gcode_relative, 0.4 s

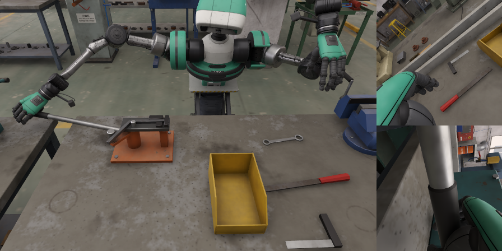R 425 -872 54, -4 -71 -71, 97 -21 15, 23, tips 15 27 124, 21 65 125, 4 64 125, -12 65 122, -28 67 109. L 565 266 327, 1 0 -100, -100 -1 -1, 96, tips 15 12 123, 21 -106 124, 4 -106 125, -13 -107 122, -28 -104 102. Camera 1270 -165 707, -77 1 -64, 1 100 0

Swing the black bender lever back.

T1 G91 G1 X0.0 Y0.0 Z0.0 A0.0 B0.0 C0.0 S7.9
